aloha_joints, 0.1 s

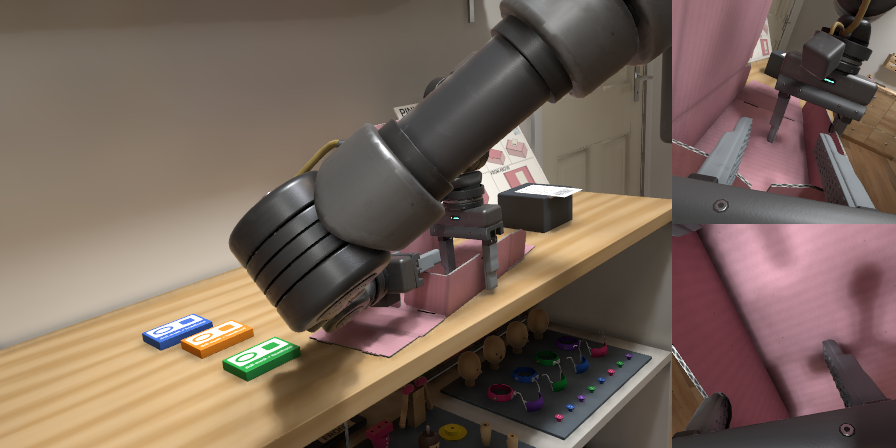R joints 87 -4 -123 79 -58 7 -96, 487 -19 17, -6 0 -100, 100 1 -6, 68. L joints 42 41 -79 85 -7 35 -126, 512 88 78, 18 -98 -8, -97 -19 15, 57. Torso joints 796. Base. Camera -101 793 384, 72 -65 -25, -68 -72 -9
[0.730, 0.711, -1.370, 1.488, -0.116, 0.612, -2.205, 0.52, 1.517, -0.063, -2.142, 1.385, -1.004, 0.114, -1.670, 0.62, 0.796, 0.000, 0.000, 0.000]

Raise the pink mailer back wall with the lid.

[0.725, 0.703, -1.390, 1.465, -0.104, 0.623, -2.259, 0.52, 1.507, -0.069, -2.149, 1.355, -1.004, 0.139, -1.687, 0.62, 0.795, 0.000, 0.000, 0.000]
